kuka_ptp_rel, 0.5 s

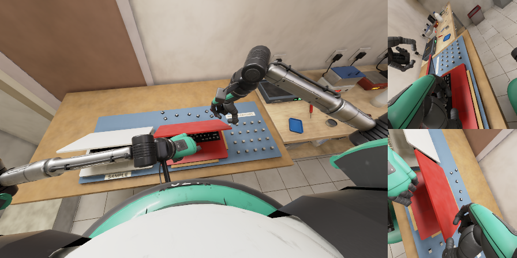R joints 42 53 -48 128 62 -93 24, 338 -154 1072, -32 -24 -92, 75 54 -39, 17, tips 17 24 107, 17 69 108, 6 43 74, -10 40 66, -22 39 59. L joints 43 48 -84 137 27 -60 18, 255 1 984, 15 6 -99, -35 94 1, 16, tips 17 -25 107, 17 -68 108, 6 -44 74, -10 -40 66, -21 -39 60. Torso joints 419. Base. Head -7 58. Camera 70 -8 1465, 53 -6 -85, -11 -99 0

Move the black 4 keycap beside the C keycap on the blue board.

R: PTP_REL {A1 -5.60, A2 0.48, A3 0.58, A4 -13.70, A5 5.50, A6 22.81, A7 -33.82}
R: GRIP(16.9)
R: SET_thumb({thumb_x -0.8, thumb_y -0.7, thumb_z -0.2})
R: SET_index({index_x 0.0, index_y -3.3, index_z -0.4})
R: SET_little({little_x 0.3, little_y 0.0, little_z -1.0})
L: PTP_REL {A1 9.42, A2 -2.69, A3 8.78, A4 -11.27, A5 18.46, A6 -0.72, A7 -2.35}
L: GRIP(13.7)
L: SET_thumb({thumb_x -0.2, thumb_y -1.7, thumb_z -0.3})
L: SET_index({index_x -0.3, index_y -0.4, index_z 0.3})
L: SET_middle({middle_x 0.0, middle_y 0.3, middle_z 0.8})
L: SET_little({little_x -0.1, little_y 0.0, little_z -1.1})
